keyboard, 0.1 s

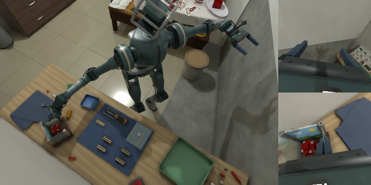R -633 1195 437, -58 70 -41, -58 0 82, 2. L 676 785 740, 62 13 -78, -78 -1 -62, 110. Base. Camera 1308, 1 88 48, 100 -1 0

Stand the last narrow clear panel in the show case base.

R> z26
